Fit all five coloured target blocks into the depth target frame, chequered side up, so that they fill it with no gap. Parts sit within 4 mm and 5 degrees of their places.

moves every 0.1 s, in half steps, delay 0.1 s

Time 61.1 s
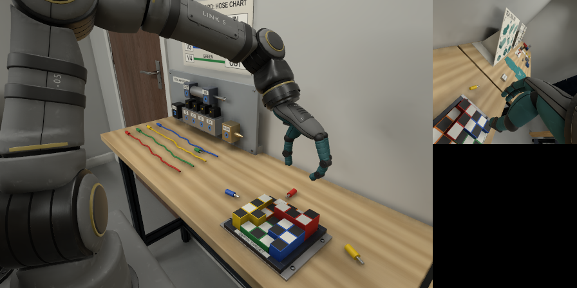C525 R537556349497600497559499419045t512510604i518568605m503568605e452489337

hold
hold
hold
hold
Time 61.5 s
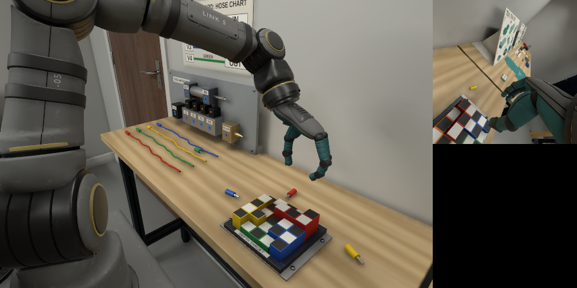C525 R537556349497600497559499419045t512510604i518568605m503568605e452489337

hold
hold
hold
hold
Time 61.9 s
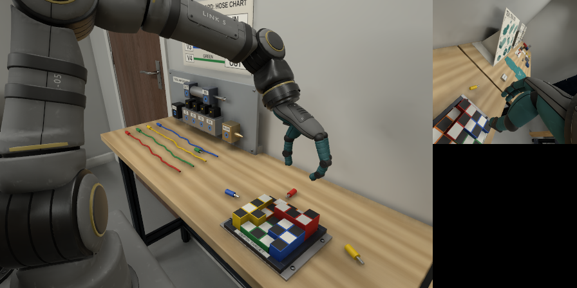C525 R537556349497600497559499419045t512510604i518568605m503568605e452489337

done
